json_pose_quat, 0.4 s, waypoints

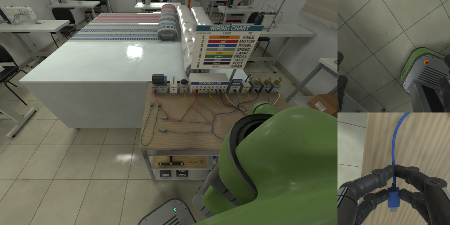R 234 -579 53, 12 -7 -99, 95 -28 13, 0, tips 19 -4 146, 18 5 147, -18 14 145, -18 -14 145. L 299 499 26, 0 0 -100, 38 -93 0, 126, tips 18 74 147, 18 -74 147, -18 -74 147, -18 74 147. Base. Head -30 50. Camera 98 -39 719, 56 -32 -76, -50 -87 0
{"right": {"position": [0.234, -0.579, 0.053], "rotation": [0.062, 0.798, 0.598, 0.028], "gripper": 0.000, "thumb": [0.019, -0.004, 0.146], "index": [0.018, 0.005, 0.147], "middle": [-0.018, 0.014, 0.145], "ring": [-0.018, -0.014, 0.145]}, "left": {"position": [0.299, 0.499, 0.026], "rotation": [0.001, -0.981, -0.193, 0.001], "gripper": 0.126, "thumb": [0.018, 0.074, 0.147], "index": [0.018, -0.074, 0.147], "middle": [-0.018, -0.074, 0.147], "ring": [-0.018, 0.074, 0.147]}, "base": [0.000, 0.000, 0.000], "head": [-0.524, 0.868]}

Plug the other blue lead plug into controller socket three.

{"right": {"position": [0.308, -0.549, 0.069], "rotation": [0.037, 0.631, 0.774, 0.046], "thumb": [0.019, 0.023, 0.128], "index": [0.018, -0.035, 0.117], "middle": [-0.018, -0.024, 0.122], "ring": [-0.018, 0.023, 0.122]}}
